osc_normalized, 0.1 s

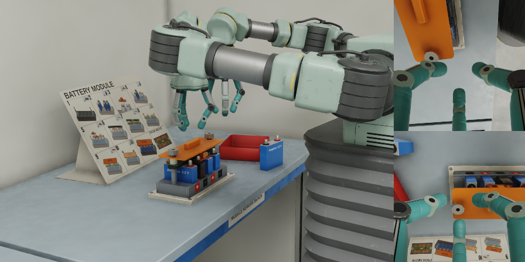R 571 -135 1071, 1 0 -100, 38 93 0, 38, tips 0 -27 146, 23 14 147, -23 14 147. L 541 61 1070, 1 0 -100, -86 -52 -1, 38, tips 0 27 147, 23 -13 147, -23 -14 147. Base. Camera -355 1177 1392, 60 -77 -23, -79 -61 -2

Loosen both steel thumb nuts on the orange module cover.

[0.018, 0.007, -0.008, -0.002, 0.004, 0.000, 0.45, 0.000, 0.000, 0.000, 0.000, 0.000, 0.000, 0.000, 0.000, 0.000, 0.018, 0.007, -0.009, -0.002, 0.004, 0.000, 0.46, 0.000, 0.000, 0.000, 0.000, 0.000, 0.000, 0.000, 0.000, 0.000, 0.090, 0.018, -0.003]
